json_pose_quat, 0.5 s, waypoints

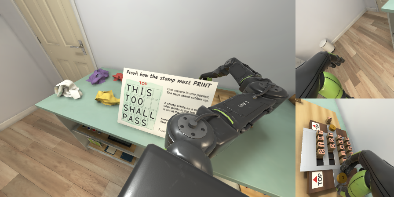R 14 -814 58, 0 0 -100, 85 -53 0, 32, tips 14 23 124, 24 71 125, 6 71 125, -10 40 66, -22 39 59. L 523 267 226, 0 0 -100, -100 0 0, 96, tips 15 12 123, 21 -106 124, 4 -106 125, -13 -107 122, -28 -104 102. Base. Head -60 40. Camera 61 -75 466, 38 -66 -65, -87 -50 0
{"right": {"position": [0.014, -0.814, 0.058], "rotation": [0.001, -0.875, -0.485, 0.001], "gripper": 0.032, "thumb": [0.014, 0.023, 0.124], "index": [0.024, 0.071, 0.125], "middle": [0.006, 0.071, 0.125], "ring": [-0.010, 0.040, 0.066], "little": [-0.022, 0.039, 0.059]}, "left": {"position": [0.523, 0.267, 0.226], "rotation": [0.000, 0.707, -0.707, 0.000], "gripper": 0.096, "thumb": [0.015, 0.012, 0.123], "index": [0.021, -0.106, 0.124], "middle": [0.004, -0.106, 0.125], "ring": [-0.013, -0.107, 0.122], "little": [-0.028, -0.104, 0.102]}, "base": [0.000, 0.000, 0.000], "head": [-1.052, 0.701]}

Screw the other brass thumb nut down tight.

{"right": {"position": [0.014, -0.815, 0.057], "rotation": [0.001, -0.877, -0.480, 0.001], "gripper": 0.026, "thumb": [0.015, 0.028, 0.124], "index": [0.024, 0.067, 0.125], "middle": [0.006, 0.066, 0.125], "little": [-0.021, 0.039, 0.059]}, "head": [-1.050, 0.700]}
